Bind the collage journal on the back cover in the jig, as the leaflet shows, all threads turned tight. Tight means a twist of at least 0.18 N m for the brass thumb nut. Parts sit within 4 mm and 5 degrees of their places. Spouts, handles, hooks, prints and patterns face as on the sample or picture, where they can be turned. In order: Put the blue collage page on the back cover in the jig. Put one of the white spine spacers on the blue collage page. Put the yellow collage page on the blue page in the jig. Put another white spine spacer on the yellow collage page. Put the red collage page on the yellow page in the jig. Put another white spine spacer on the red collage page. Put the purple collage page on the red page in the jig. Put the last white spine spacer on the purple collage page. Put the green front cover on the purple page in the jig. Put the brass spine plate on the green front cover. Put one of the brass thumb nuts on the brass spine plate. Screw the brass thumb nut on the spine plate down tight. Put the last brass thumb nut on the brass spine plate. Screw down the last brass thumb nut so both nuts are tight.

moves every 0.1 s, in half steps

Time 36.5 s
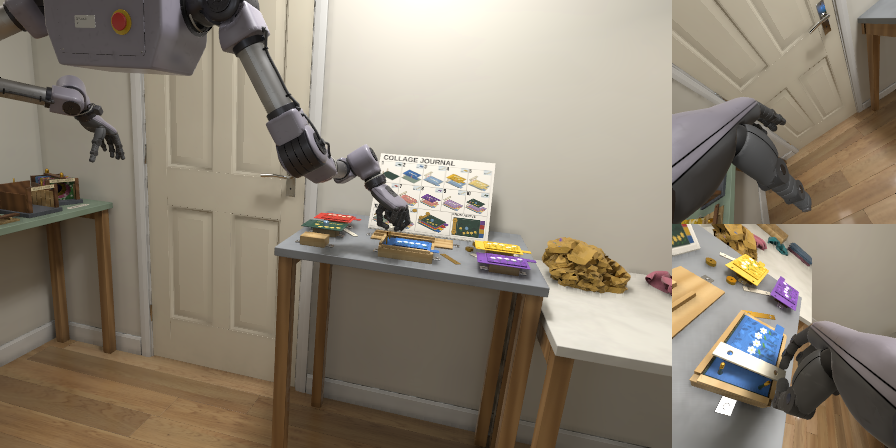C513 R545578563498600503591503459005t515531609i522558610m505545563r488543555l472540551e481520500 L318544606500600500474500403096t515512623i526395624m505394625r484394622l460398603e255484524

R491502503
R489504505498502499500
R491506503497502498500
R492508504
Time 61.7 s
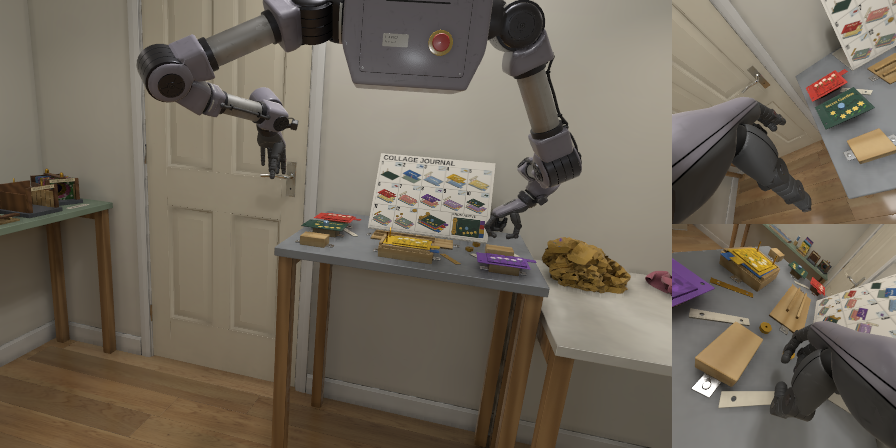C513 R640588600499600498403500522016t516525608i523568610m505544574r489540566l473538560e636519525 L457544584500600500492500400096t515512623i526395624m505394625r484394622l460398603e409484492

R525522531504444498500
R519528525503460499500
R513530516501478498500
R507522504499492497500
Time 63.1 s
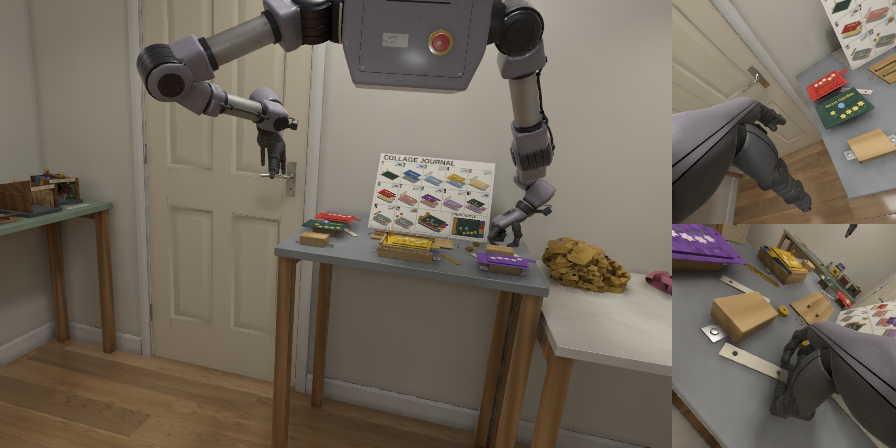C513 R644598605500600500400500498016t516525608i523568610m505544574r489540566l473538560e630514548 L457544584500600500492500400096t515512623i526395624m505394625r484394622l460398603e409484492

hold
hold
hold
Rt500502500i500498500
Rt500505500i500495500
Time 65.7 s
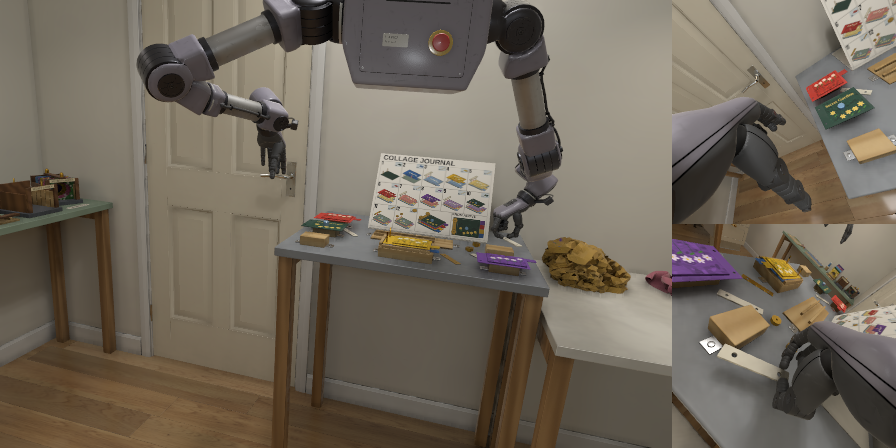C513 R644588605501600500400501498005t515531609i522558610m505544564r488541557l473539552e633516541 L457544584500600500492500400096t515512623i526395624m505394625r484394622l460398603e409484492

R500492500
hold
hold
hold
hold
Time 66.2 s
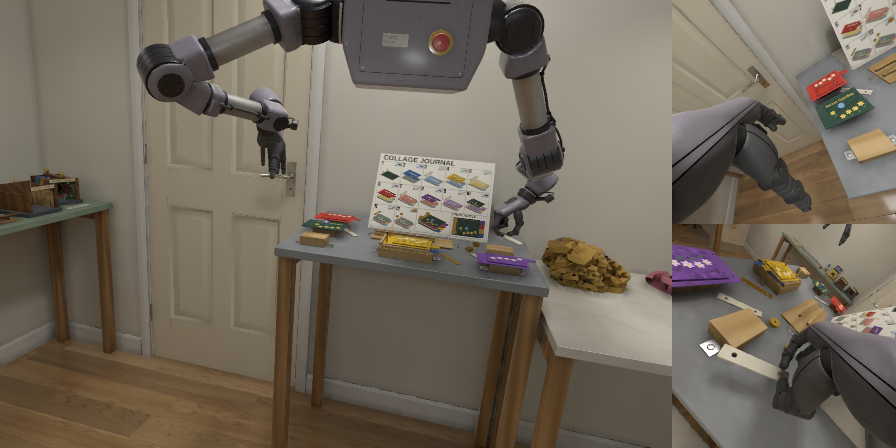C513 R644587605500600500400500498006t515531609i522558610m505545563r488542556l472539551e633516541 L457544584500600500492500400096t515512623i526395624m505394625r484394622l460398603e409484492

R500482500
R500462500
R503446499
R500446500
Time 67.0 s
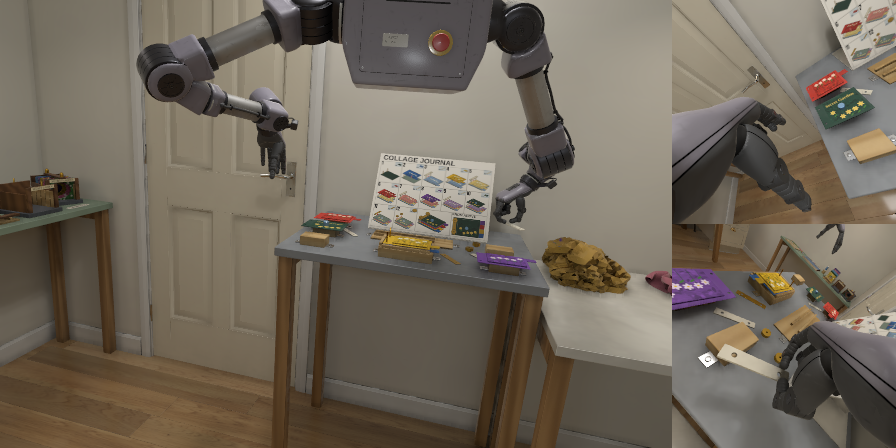C513 R644576604500600500400500498006t515531609i522558610m505545563r488542556l472539551e638515536 L457544584500600500492500400096t515512623i526395624m505394625r484394622l460398603e409484492

B500501500
B500505498
B500512495
B500520492
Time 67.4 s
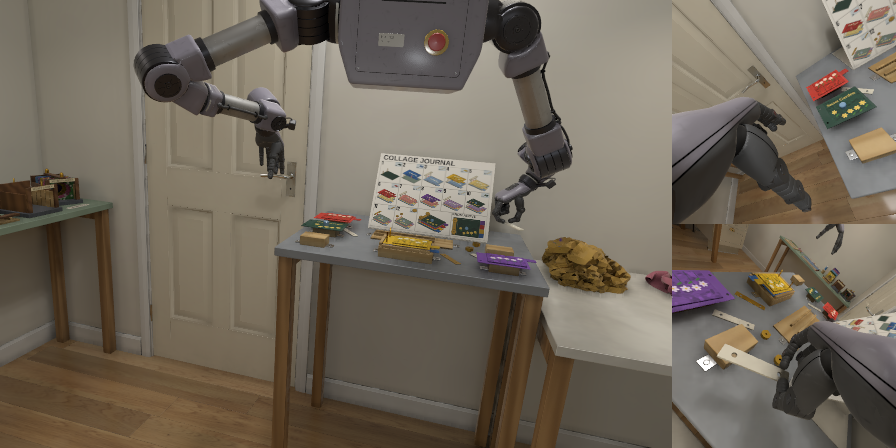C513 R642576604500600500400500499006t515531609i522558610m505545563r488542556l472539551e636515536 L455544585500600500491500400096t515512623i526395624m505394625r484394622l460398603e407484493

B500529489
B501537486
B501545483
B501551480
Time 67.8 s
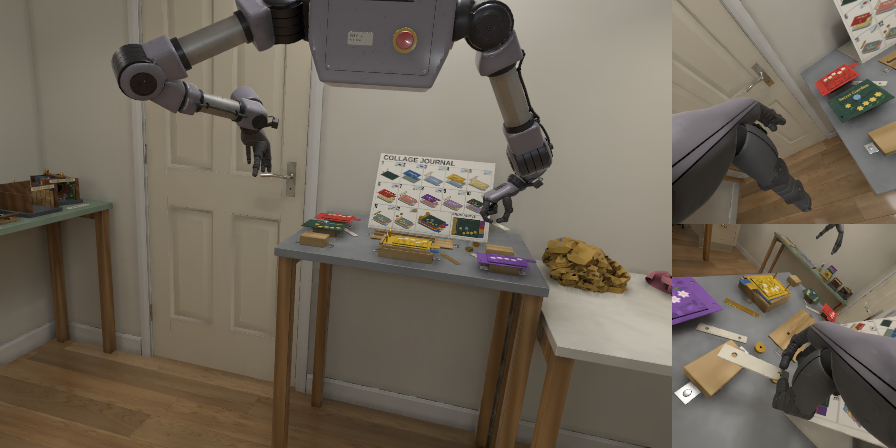C513 R630576601500600500400500503006t515531609i522558610m505545563r488542556l472539551e622515534 L442544590500600500487500401096t515512623i526395624m505394625r484394622l460398603e392484499

B501558477
B502563475
B502567474
B502570473
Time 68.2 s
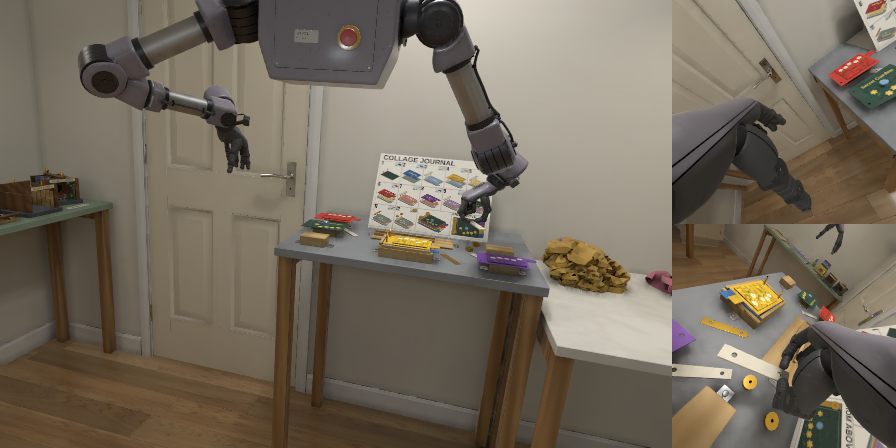C513 R610576597500600500401500510006t515531609i522558610m505545563r488542556l472539551e599515530 L422544600500600500480500402096t515512623i526395624m505394625r484394622l460398603e366484513

B502571472
B502575471
B502575471
B502574471
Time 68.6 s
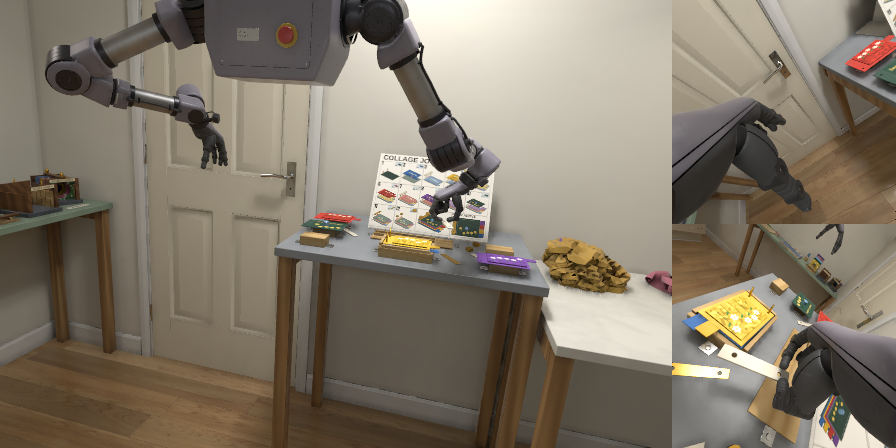C513 R587576594500600500402500519006t515531609i522558610m505545563r488542556l472539551e570515529 L399544613500600500472500404096t515512623i526395624m505394625r484394622l460398603e337484530

B502571472
B502569473
B502564475
Rt502509496r500501500l500501500 B502559477
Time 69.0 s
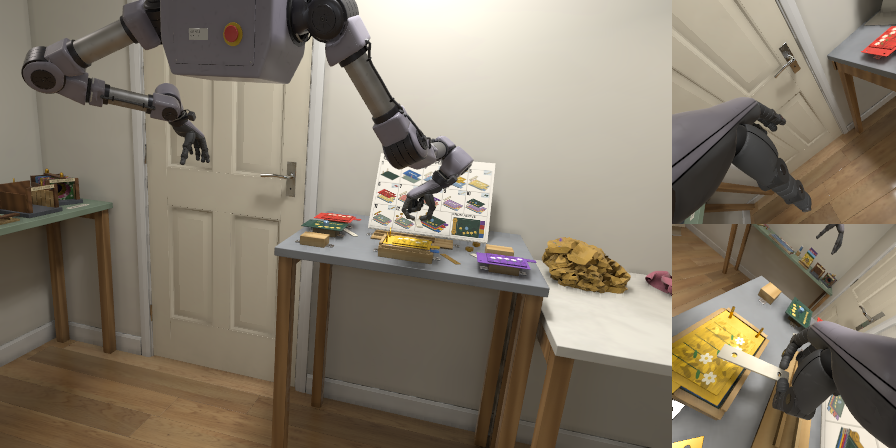C513 R566576593500600500403500526006t515531609i522558610m505545563r488542556l472539551e543515529 L380544626500600500464500407096t515512623i526395624m505394625r484394622l460398603e311484549

B501554479
B501547481
B500540484
B500533487
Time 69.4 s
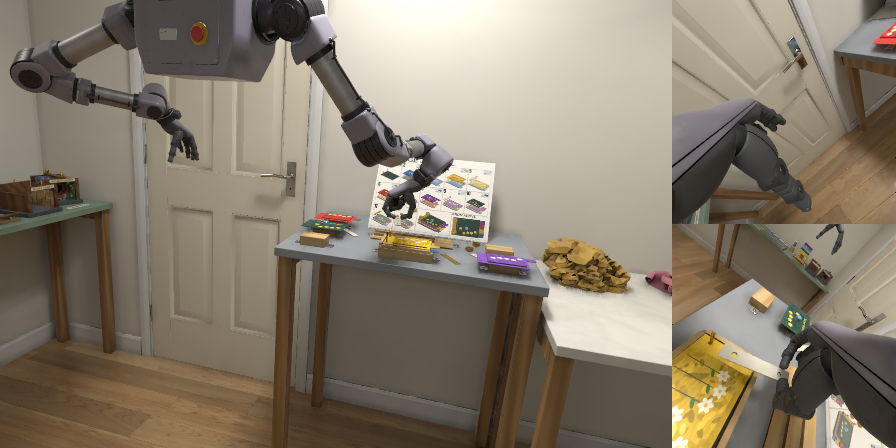C513 R552576594500600500405500531006t515531609i522558610m505545563r488543556l472540551e525515531 L368544636500600500460500409096t515512623i526395624m505394625r484394622l460398603e294484564

B500525490
B501516494
B500508497
hold
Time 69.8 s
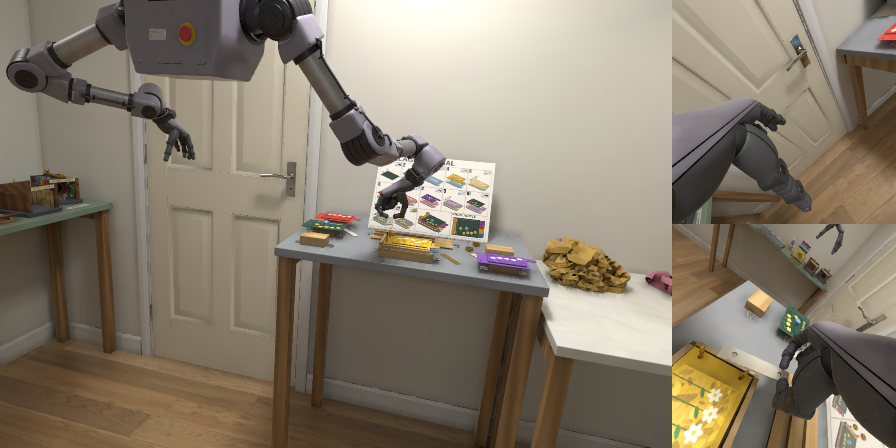C513 R547576594500600500405500533006t515531609i522558610m505545563r488543556l472540551e517515532 L364544640500600500458500409096t515512623i526395624m505394625r484394622l460398603e288484570

R501500498
hold
hold
hold
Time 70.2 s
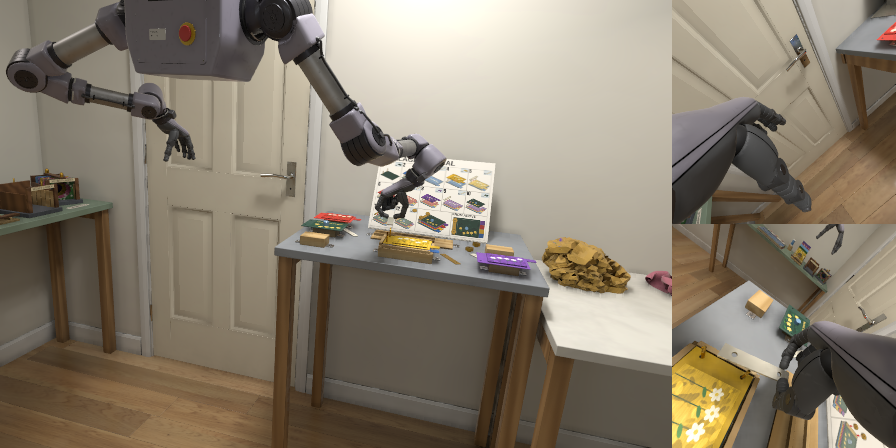C513 R547576594500600500405500533006t515531609i522558610m505545563r488543556l472540551e517515532 L364544639500600500458500409096t515512623i526395624m505394625r484394622l460398603e288484570

R496494492500504500500
R492490483502508501500
R487496470503514499500
R483508467503516499500
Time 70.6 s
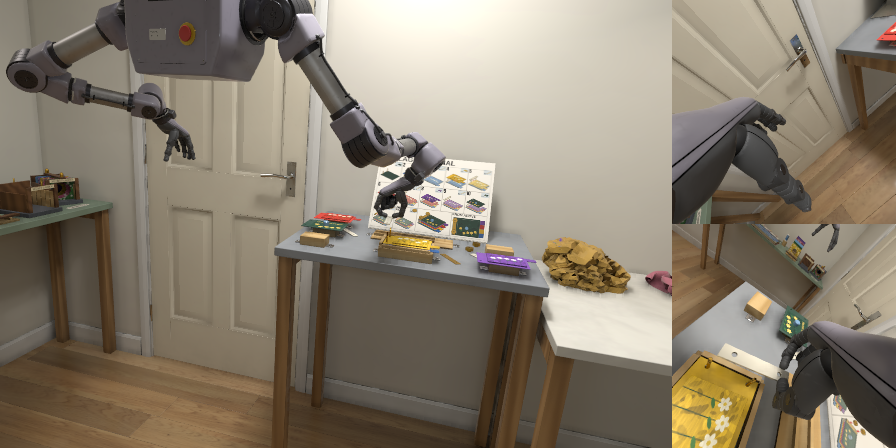C513 R545575590500600501408500539006t515531609i522558610m505545563r488543556l472540551e518515524 L364544639500600500458500409096t515512623i526395624m505394625r484394622l460398603e288484570

R483516475502512501500
R492518487502506501500
R498512496
R499508497500502500500
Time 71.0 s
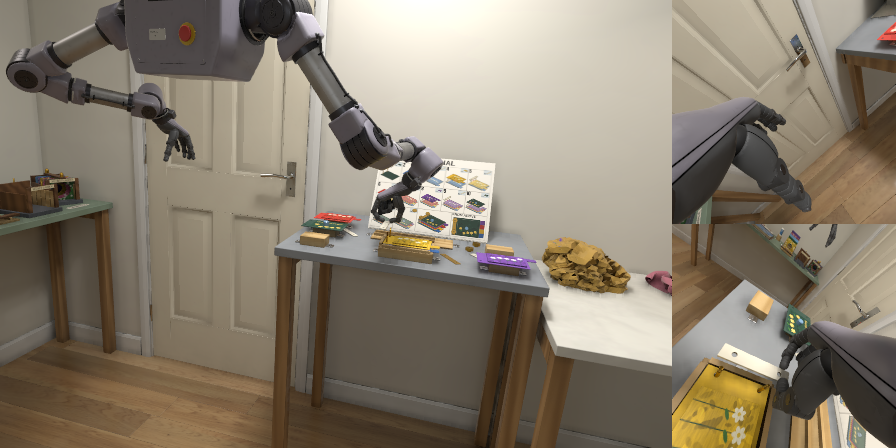C513 R544578587500600502410499543006t515531609i522558610m505545563r488543556l472540551e517515518 L364544639500600500458500409096t515512623i526395624m505394625r484394622l460398603e288484570

hold
hold
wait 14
R503500499
R508500496499498502500
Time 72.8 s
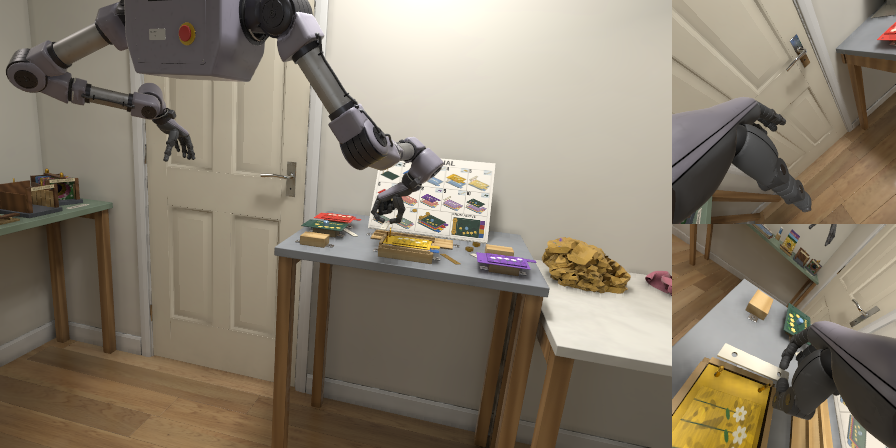C513 R544578587500600502410499544006t515531609i522558610m505545563r488543556l472540551e517516518 L364544639500600500458500409096t515512623i526395624m505394625r484394622l460398603e288484570

R509502494
R510502492499498502500
R509504494499498502500
R509504494497498501500
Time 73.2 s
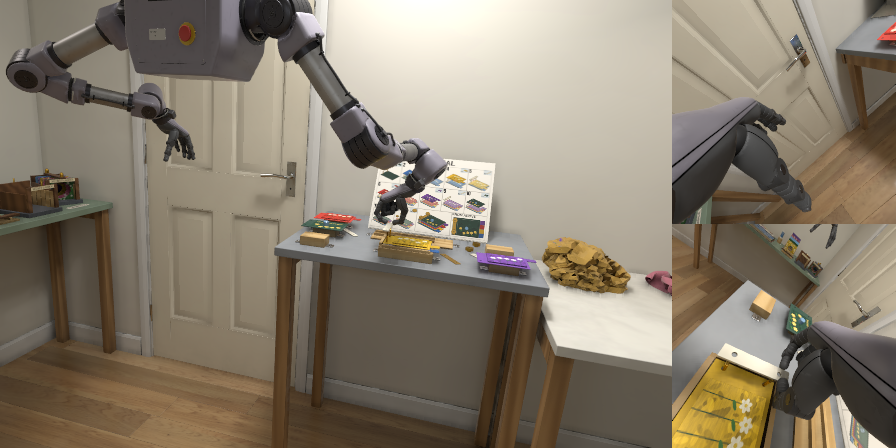C513 R546579585499600501409498542006t515531609i522558610m505545563r488543556l472540551e518515519 L364544639500600500458500409096t515512623i526395624m505394625r484394622l460398603e288484570

R508506496497498501500
R505508496
R503510499
R500512500
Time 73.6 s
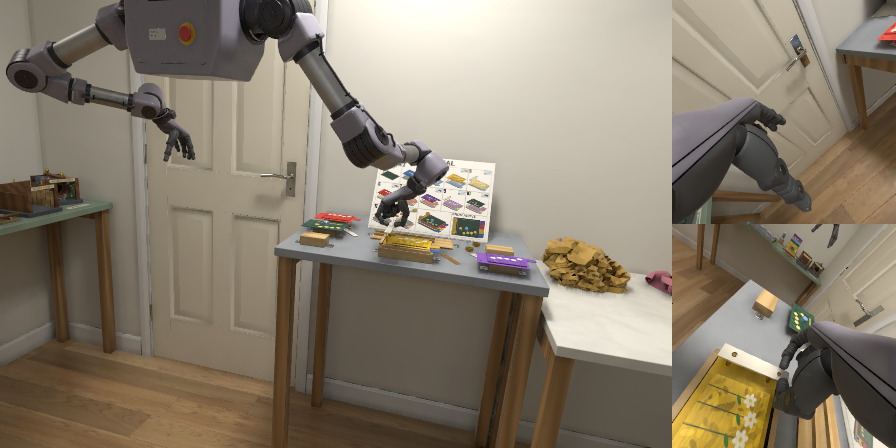C513 R547581585498600500409499541006t515531609i522558610m505545563r488543556l472540551e518515521 L364544639500600500458500409096t515512623i526395624m505394625r484394622l460398603e288484570

R500512500
R500512500
R500510500
R500512500
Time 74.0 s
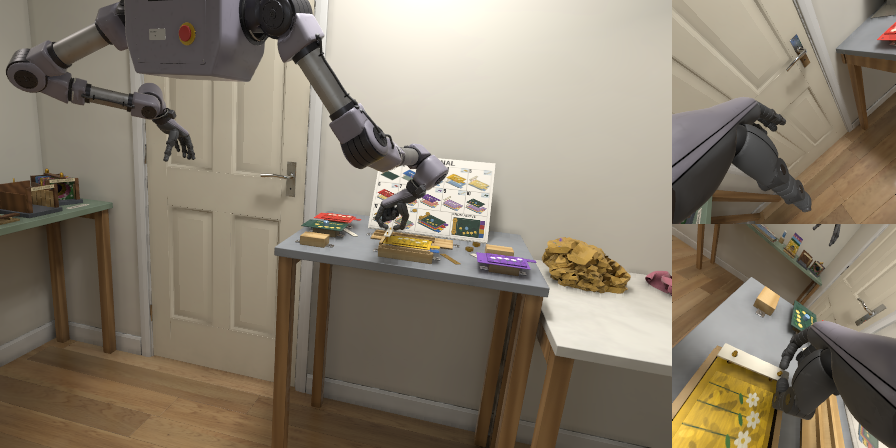C513 R547583585498600500409499541006t515531609i522558610m505545563r488543556l472540551e517515522 L364544639500600500458500409096t515512623i526395624m505394625r484394622l460398603e288484570

R500512500
hold
R500502500
hold
Rt503509495i499493496
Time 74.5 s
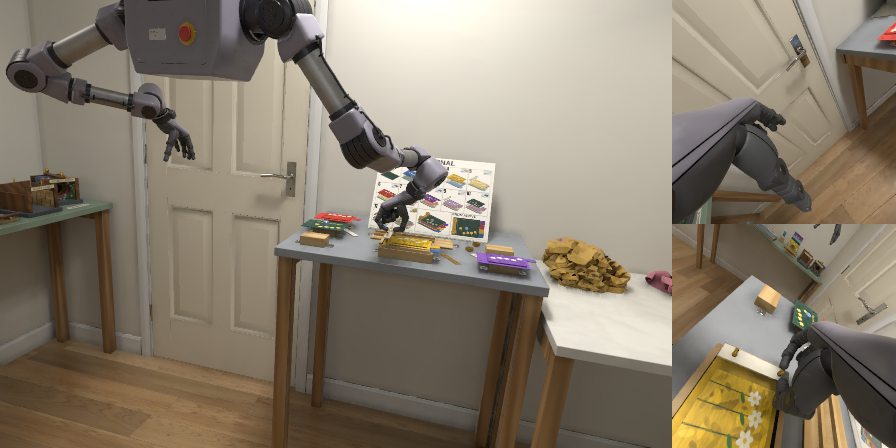C513 R547584585498600500409499542006t515531609i522558610m505545563r488543556l472540551e517516523 L364544639500600500458500409096t515512623i526395624m505394625r484394622l460398603e288484570

hold
hold
R500510500
R498518499
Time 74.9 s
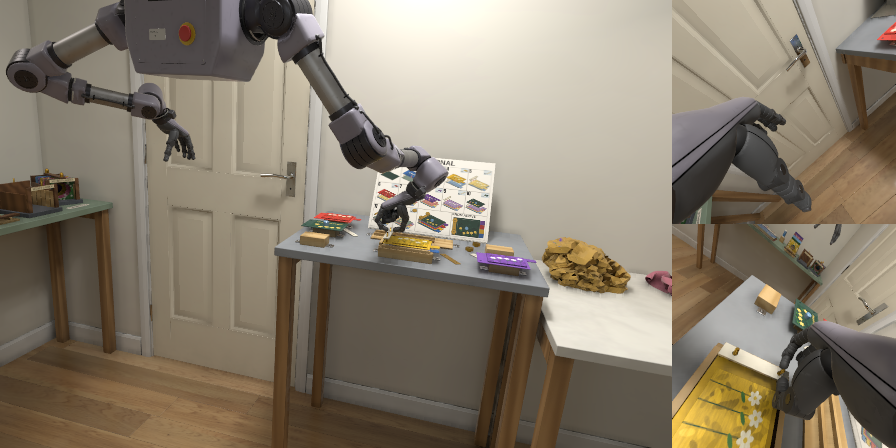C513 R547585585499600500409499541005t516531608i522558610m505545563r488543556l472540551e517516523 L364544639500600500458500409096t515512623i526395624m505394625r484394622l460398603e288484570

R497516501
Rt502506497i500494497
R500500500t501502499i500498499
Rt500499500i500501500
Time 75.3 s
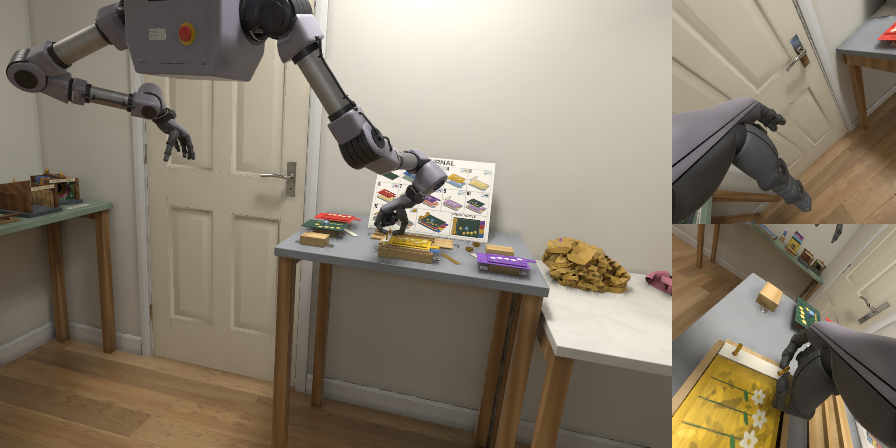C513 R547587585498600500409499541006t516531608i522558610m505545563r488543556l472540551e516516524 L364544639500600500458500409096t515512623i526395624m505394625r484394622l460398603e288484570

hold
Rt500499500i500502500
Rt500497500i501505500m500499503r500499503l500499502
Rt500494500i501508499m500500506r500499505l500499504
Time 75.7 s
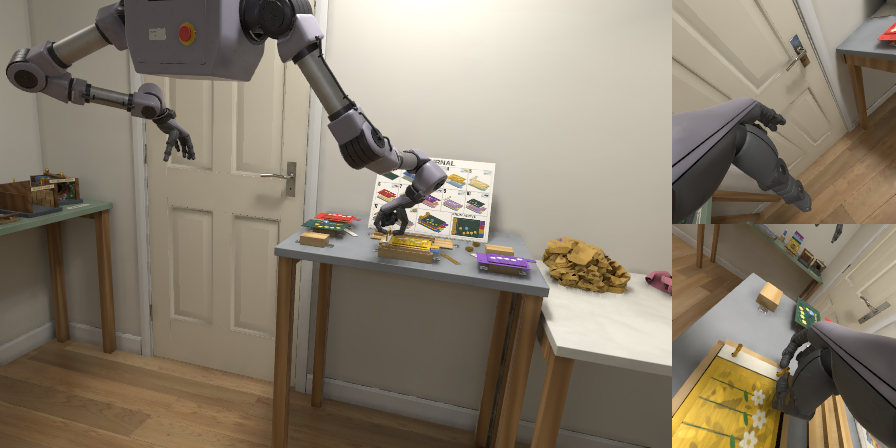C513 R547587585498600500409499542008t516530608i522560610m505545563r488543556l472540551e516516524 L364544639500600500458500409096t515512623i526395624m505394625r484394622l460398603e288484570

Rm500500506r500499505l500499504
Rt500497501m500500506r500499506l500499505
Rm500499505r500499505l500499504
Rt500501500m500499504r500499504l500499504
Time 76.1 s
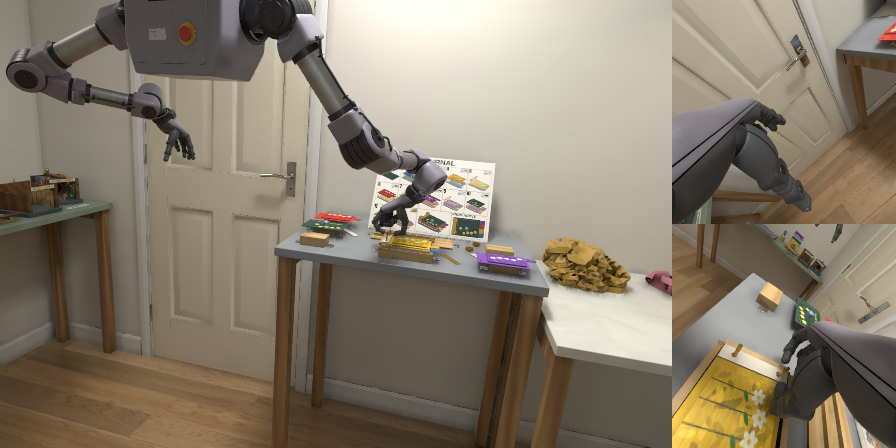C513 R547587585498600500409499542016t516525609i523567609m505544571r489541564l473538557e516516524 L364544639500600500458500409096t515512623i526395624m505394625r484394622l460398603e288484570

hold
hold
R501488503t499496500i500504500m500500501
R499478509500504500500r500500501
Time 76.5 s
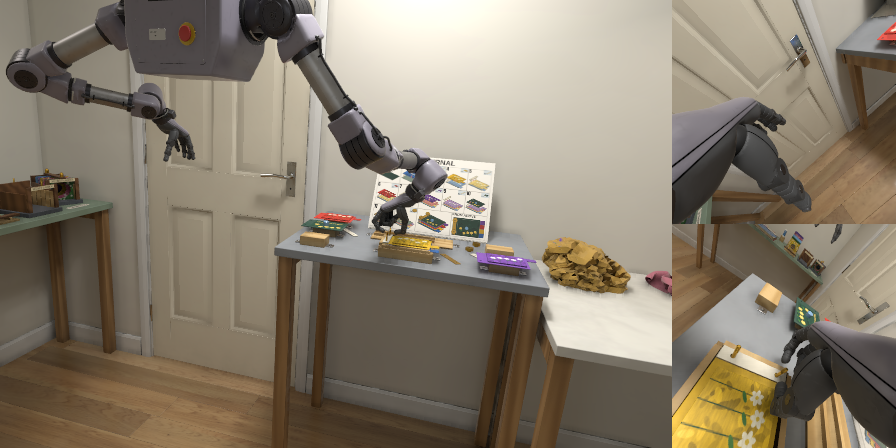C513 R547585585499600500409499542017t515524608i523569609m505543574r489540565l473538559e517516524 L364544639500600500458500409096t515512623i526395624m505394625r484394622l460398603e288484570

R491474528500514500500t500496500
R481478550502526501500
R476484566502540501500
R478492569500550500500
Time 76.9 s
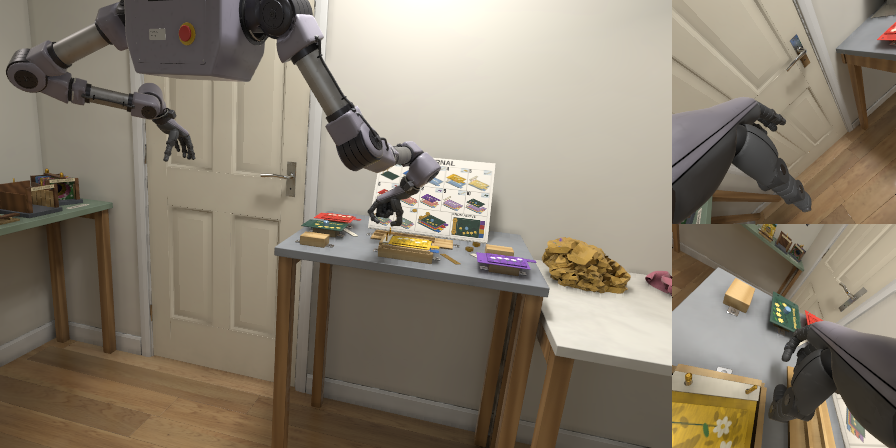C513 R543581595498600500420499560021t516521608i523571609m505543574r489540566l473538559e515517524 L364544639500600500458500409096t515512623i526395624m505394625r484394622l460398603e288484570

R477498571500556500500
R476500573502558501500
R476502568503558499500
R476502568501558498500
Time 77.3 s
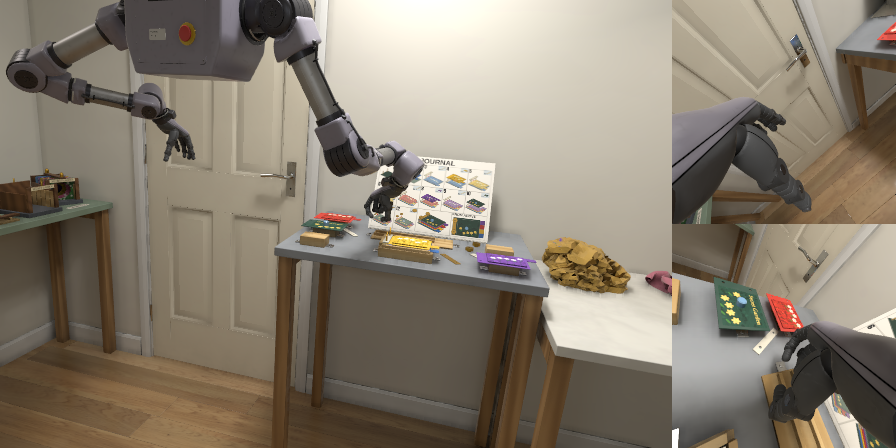C513 R538581610498600501452498587021t516521608i523571609m505543574r489540566l473538559e507522526 L364544639500600500458500409096t515512623i526395624m505394625r484394622l460398603e288484570

R475502570501558498500
R477502571501558498500
R476502568501558498500
R475502570501558498500
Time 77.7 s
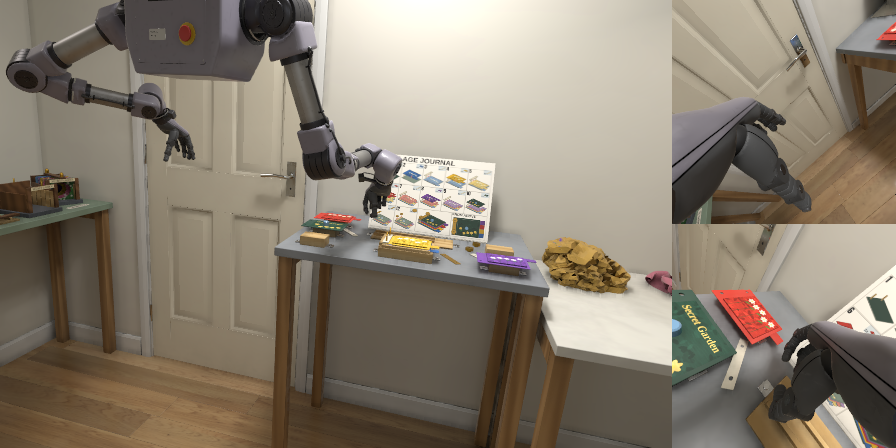C513 R533582624499600502491498600021t516521608i523571609m505543574r489540566l473538559e494527533 L364544639500600500458500409096t515512623i526395624m505394625r484394622l460398603e288484569

R477502571499556497500
R477506571498556499500
R476510568499550497500
R476516566499544497500
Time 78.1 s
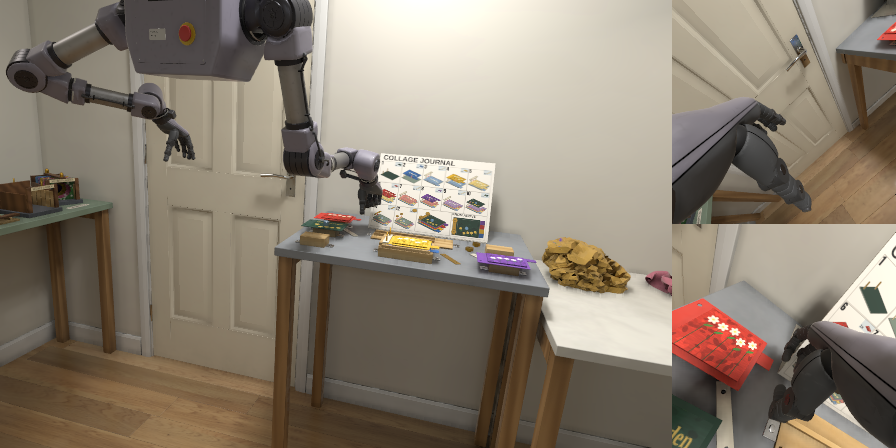C513 R529583639499600502529498596021t516521608i523571609m505543574r489540566l473538559e480528546 L364544639500600500458500409096t515512623i526395624m505394625r484394622l460398603e288484569

R481524550499528497500
R490528529
R497520508
hold
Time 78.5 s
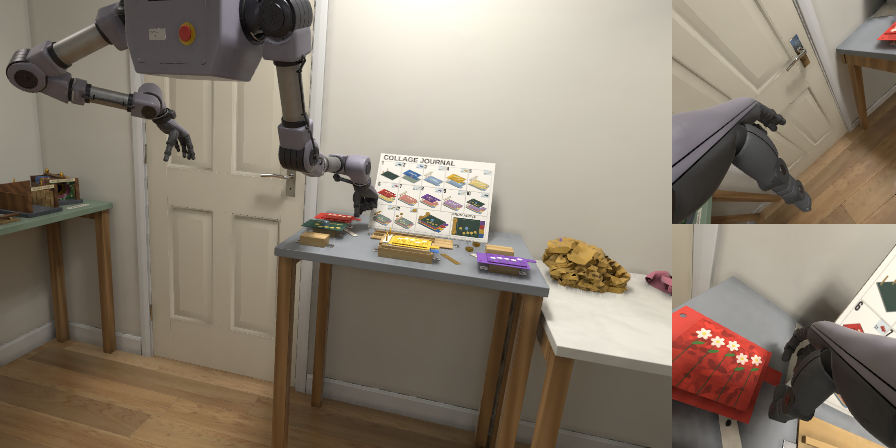C513 R527587644500600502537498593021t516521608i523571609m505543574r489540566l473538559e476526554 L364544639500600500458500409096t515512623i526395624m505394625r484394622l460398603e288484570

R500502500
hold
hold
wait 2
R497512501
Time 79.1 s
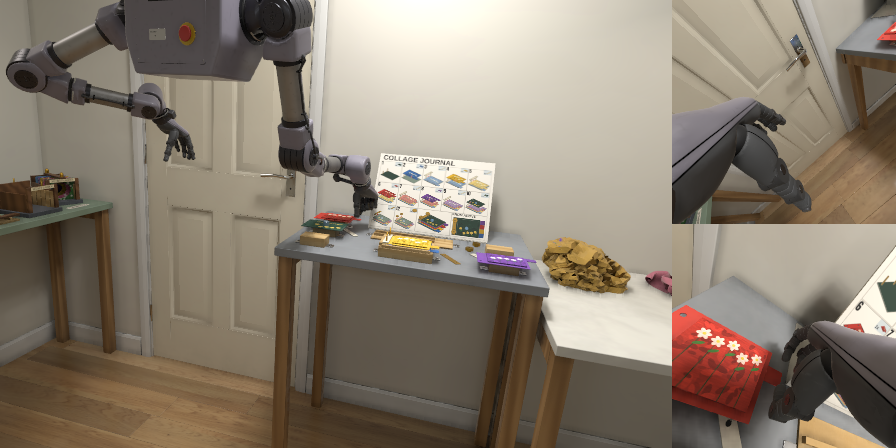C513 R527587644501600502537498593021t516521608i523571609m505543574r489540566l473538559e476526554 L364544639500600500458500409096t515512623i526395624m505394625r484394622l460398603e288484570

R494522501
R494524501499502502500
R497518501
hold
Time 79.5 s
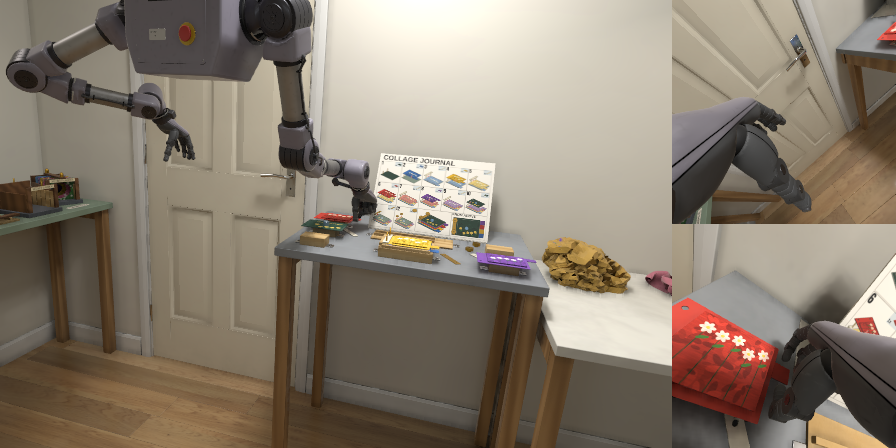C513 R526592644500600501538499593021t516521608i523571609m505543574r489540566l473538559e476526555 L364544639500600500458500409096t515512623i526395624m505394625r484394622l460398603e288484570

R500502500
hold
Rt500504500i500497500
Rt500505500i500495500
hold
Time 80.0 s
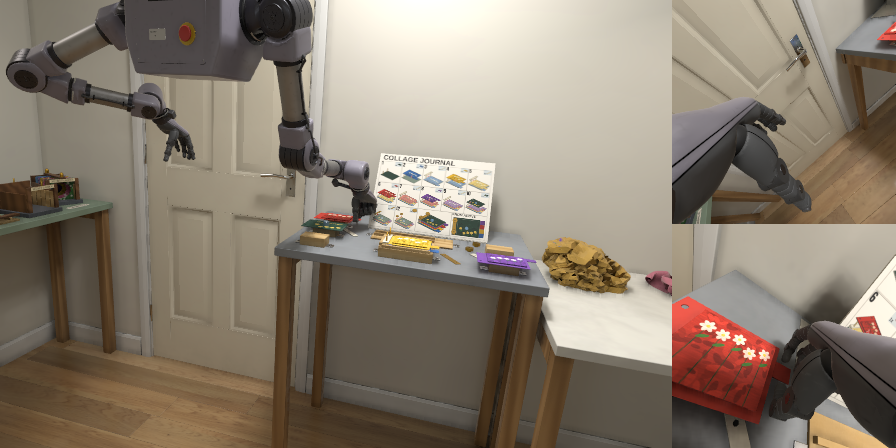C513 R526592644500600501538499593017t516524608i523569609m505543574r489540566l473538559e476526555 L364544639500600500458500409096t515512623i526395624m505394625r484394622l460398603e288484570

Ri500495500
Ri500495500
Rt500501500i500495500
Rt500502500i500495500
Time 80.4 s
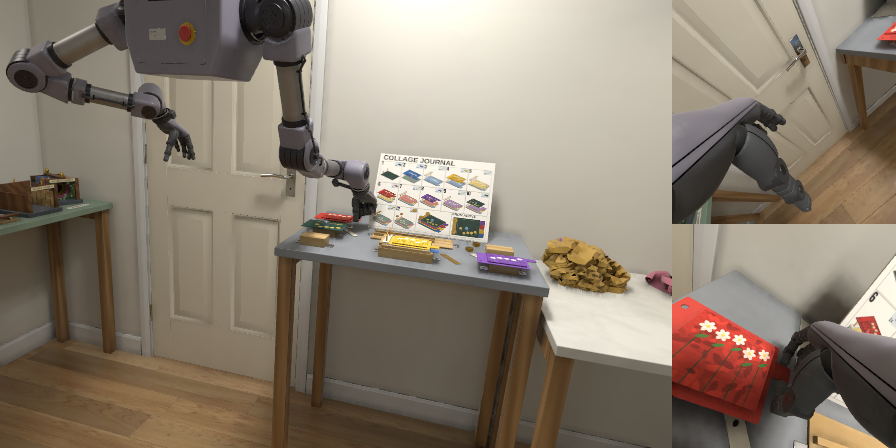C513 R526592644500600501538499593012t516527608i522563609m505543574r489540566l473538559e476526555 L364544639500600500458500409096t515512623i526395624m505394625r484394622l460398603e288484570

Rt500503500i500495500
Rt500501499i500498499
Rt500505498i499496497m500500498r500500497l500500498
Rt500504498m500500497
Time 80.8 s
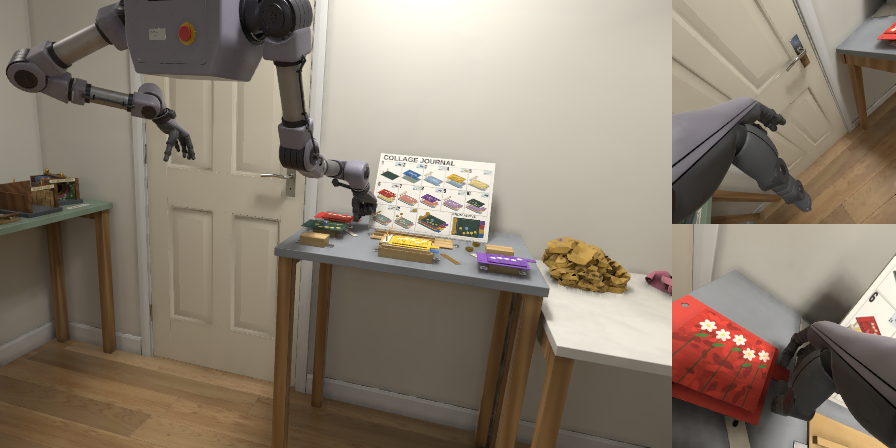C513 R526592644500600501538499593010t516527608i522560609m505543574r489540566l473538559e476526555 L364544639500600500458500409096t515512623i526395624m505394625r484394622l460398603e288484570

Rt500505499m500500497r500500497l500500497
Ri500496499m500500497r500500497
Rm500500497l500500498
hold
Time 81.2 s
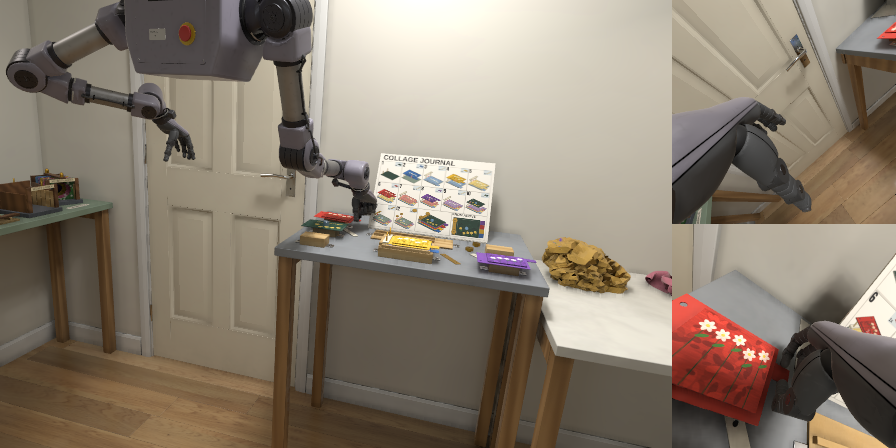C513 R526592644500600501538499593009t515528608i522560609m505544570r489540562l473538556e476526555 L364544639500600500458500409096t515512623i526395624m505394625r484394622l460398603e288484570

hold
Rt501502499i500498499
Rt500500499i500500499m500500501l500500501
Rt500504499i500498499m500500505r500500504l500500504
Rt501506499i500496499m500500503r500500503l500500502
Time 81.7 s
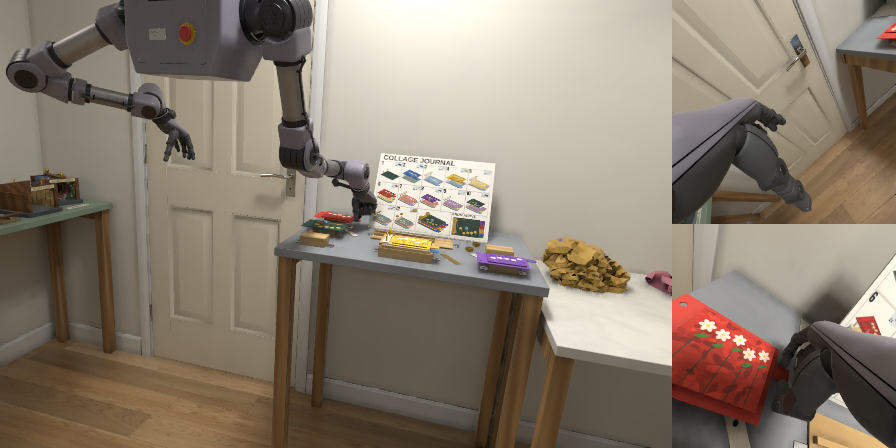C513 R526592644500600501538499593009t515528608i522561609m505543571r489540563l473538558e476526555 L364544639500600500458500409096t515512623i526395624m505394625r484394622l460398603e288484570

R500496500m500500499r500501500l500500499
R500490500i500495498r500500497
R500478500m500500497r500500497
R500466500t501505498m500500498r500500498l500501498
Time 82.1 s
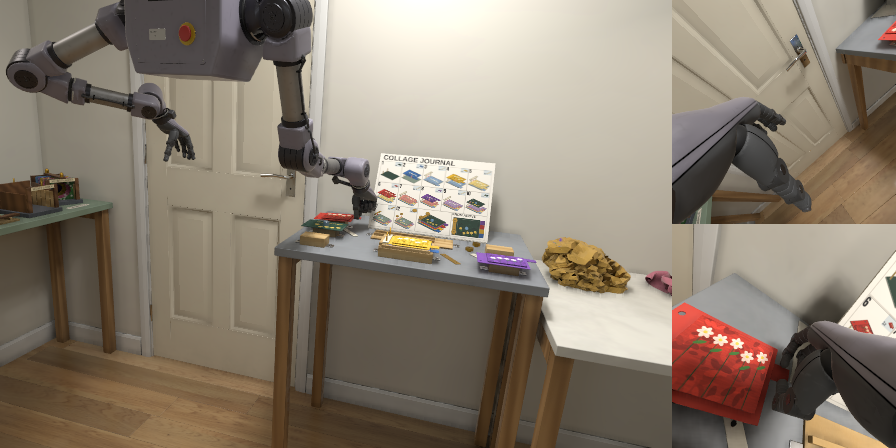C513 R526589644500600501538499593008t515529609i522560610m505543569r489541561l473538556e475526554 L364544639500600500458500409096t515512623i526395624m505394625r484394622l460398603e288484570

R500460500
R500462500
R500474500
R499488502
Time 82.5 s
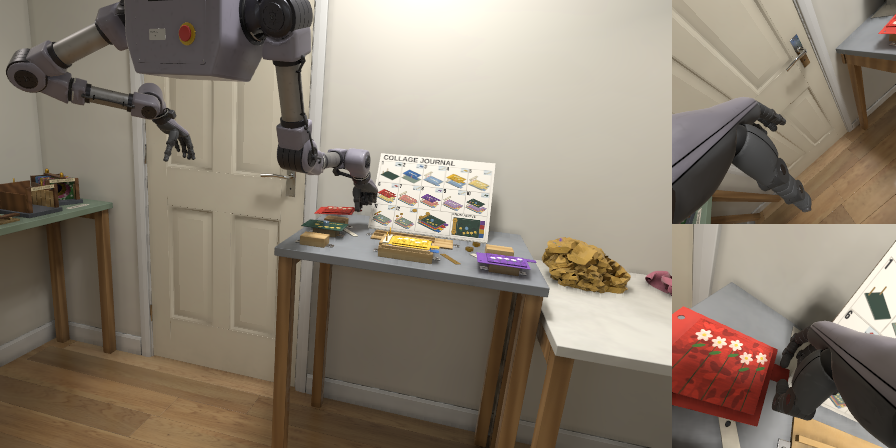C513 R526582644500600501538499593008t515529609i522560610m505543568r489541560l473539554e474526553 L364544639500600500458500409096t515512623i526395624m505394625r484394622l460398603e288484570

hold
hold
hold
hold
R508488491
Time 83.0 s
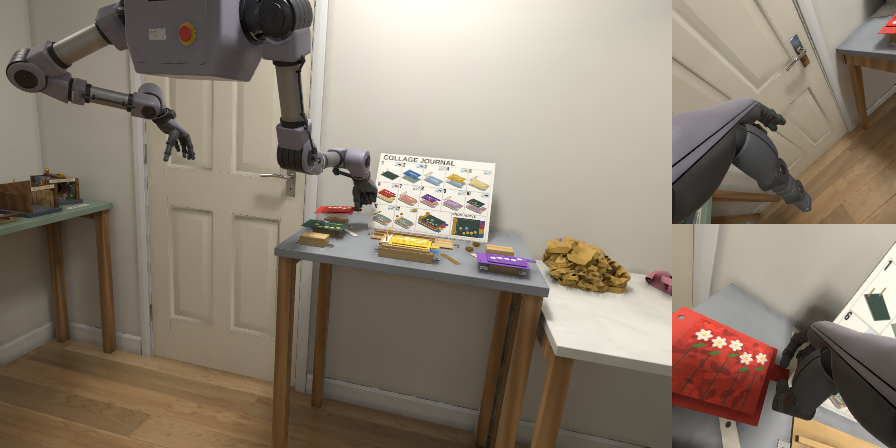C513 R526582644500600501538499593008t515529609i522560610m505543568r489541560l473539554e474526554 L364544639500600500458500409096t515512623i526395624m505394625r484394622l460398603e288484570

R519476479
R535476458
R547482440499500502500
R559488426
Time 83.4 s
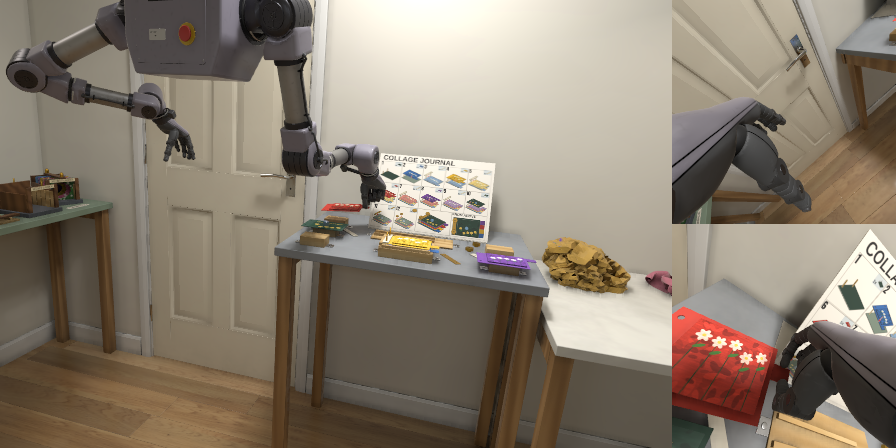C513 R533577635500600501538499593008t515529609i522560610m505543568r488541560l473539554e479528547 L364544639500600500458500409096t515512623i526395624m505394625r484394622l460398603e288484570

R565490421498502503500
R567494417
R567496417499502504500
R567496417499502504500
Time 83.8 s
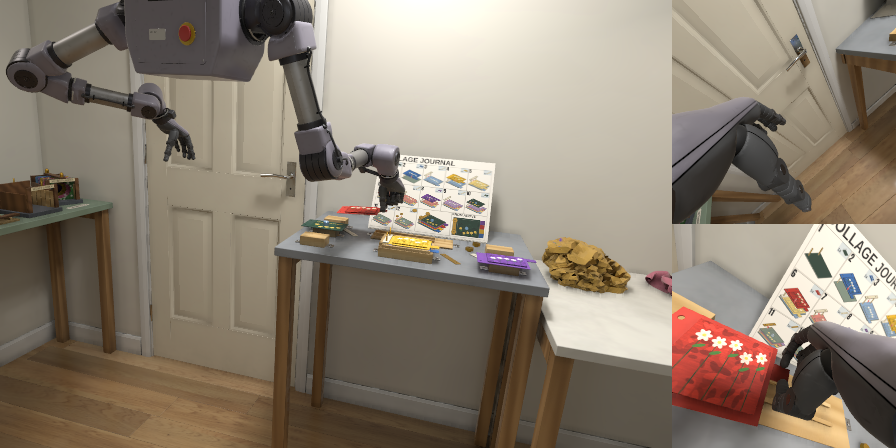C513 R547576617497600500539501592008t515529609i522560610m505543568r488541560l473539554e492528531 L364544639500600500458500409096t515512623i526395624m505394625r484394622l460398603e287484570

R566496419498502503500
R566496419498500503500
R566496419498500503500
R566494419498502503500
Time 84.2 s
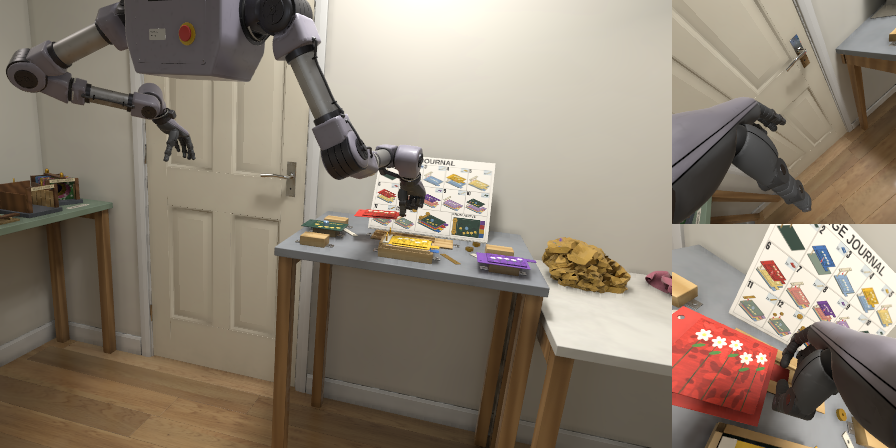C513 R561575601495600499539503592008t515529609i522560610m505543568r489541560l473539554e506522515 L364544639500600500458500409096t515512623i526395624m505394625r484394622l460398603e287484570

R566496414498502503500
R567496417499502504500
R567496417499502504500
R567496417498502503500
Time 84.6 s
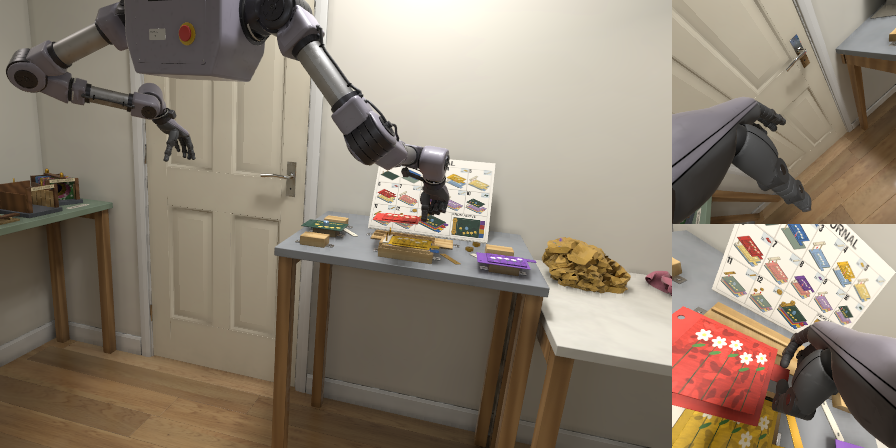C513 R575574583492600498541505591008t515529609i522560610m505543568r488541560l473539554e519510501 L364544639500600500458500409096t515512623i526395624m505394625r484394622l460398603e287484570

R563498419498502503500
R561504423
R552510436
R533520457
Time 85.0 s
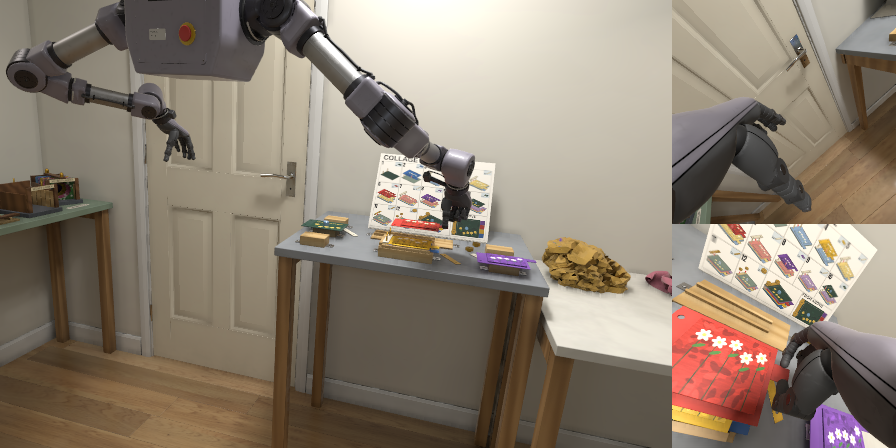C513 R587576569491600497541506591008t515529609i522560610m505543568r489541560l473539554e527500494 L364544639500600500458500409096t515512623i526395624m505394625r484394622l460398603e288484570

R519524479
R506518494
R502510497
hold
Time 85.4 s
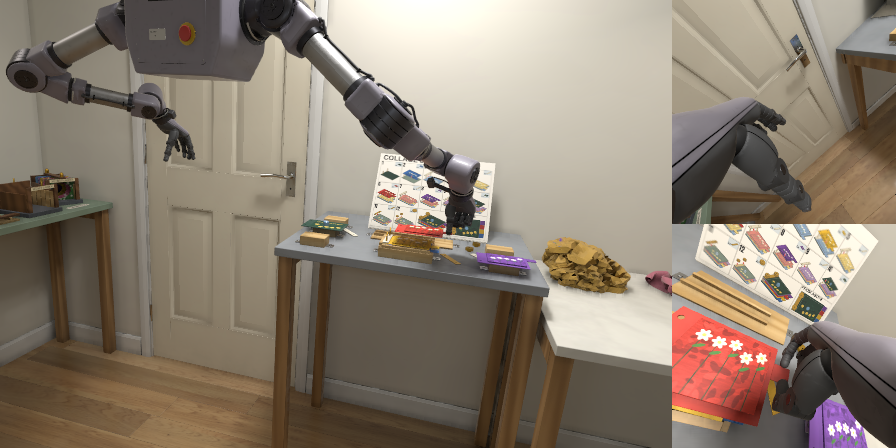C513 R588579567491600497541506591008t515529609i522560610m505543568r489541560l473539554e527501495 L364544639500600500458500409096t515512623i526395624m505394625r484394622l460398603e288484570

hold
hold
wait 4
R491500503
R481500507499500502500
